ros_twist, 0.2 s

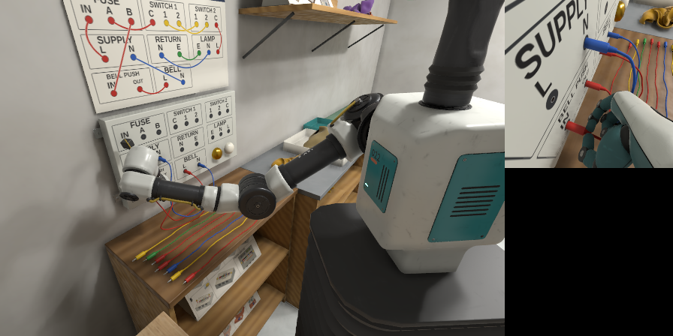R 632 -316 932, 53 -12 -84, -60 -76 -27, 0, tips 18 37 105, 20 53 107, 7 45 63, -10 42 57, -22 41 51. Base. Camera 321 383 1404, -4 -88 -47, -100 4 0

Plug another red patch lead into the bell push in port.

twist: {linear: {x: -0.029, y: 0.022, z: 0.001}, angular: {x: 0.00, y: 0.00, z: 0.00}}
gripper: {position: 0.000}
thumb: {thumb_x: -0.003, thumb_y: -0.046, thumb_z: 0.020}
index: {index_x: -0.006, index_y: 0.057, index_z: 0.018}
middle: {middle_x: 0.000, middle_y: 0.000, middle_z: 0.031}
ring: {ring_x: 0.001, ring_y: -0.003, ring_z: 0.018}
little: {little_x: 0.000, little_y: -0.005, little_z: 0.027}
cmd_vel: {linear: {x: 0.002, y: -0.001}, angular: {z: 0.00}}
